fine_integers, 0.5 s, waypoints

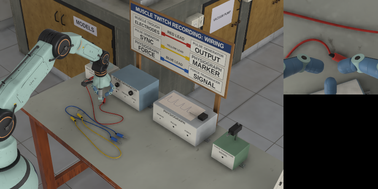R 608 162 52, 7 6 -100, 77 64 10, 22, tips 0 -19 133, 17 10 133, -17 9 133. Base. Camera -457 -1175 1308, 57 57 -59, 71 -71 1
60769,16153,5235,13174,28050,1341,2242,0,-1925,13280,1669,972,13262,-1667,925,13279,0,0,0

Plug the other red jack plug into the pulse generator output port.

60637,16180,4,12931,28171,1347,2294,0,-1938,13286,1692,984,13263,-1640,934,13272,-13,-1,2
